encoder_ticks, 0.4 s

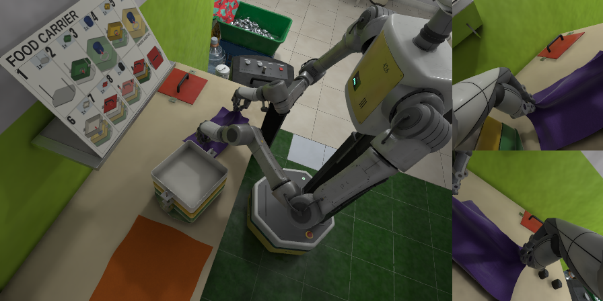R joints 8 25 -53 116 -26 -90 77, 502 -166 896, 19 -7 -98, 91 -36 20, 0, tips 17 41 134, 24 53 135, 6 51 135, -11 51 131. L joints 27 26 -52 100 11 -52 35, 627 35 896, 18 -11 -98, -83 51 -21, 0, tips 17 -41 135, 24 -53 135, 6 -53 134, -11 -52 132. Torso joints 863. Base. Camera 616 692 1817, -7 -55 -83, -99 -7 14
2143,2337,1451,3371,1752,1021,2928,0,17,41,134,24,53,135,6,51,135,-11,51,131,2353,2340,1458,3188,2169,1457,2450,0,17,-41,135,24,-53,135,6,-53,134,-11,-52,132,863,0,0,2048

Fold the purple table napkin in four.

2161,2351,1463,3292,1775,1097,2958,0,18,57,128,22,42,131,6,46,133,-11,52,131,2379,2296,1454,3072,2168,1524,2437,0,19,-62,127,22,-44,131,6,-50,133,-12,-52,132,863,0,0,2048
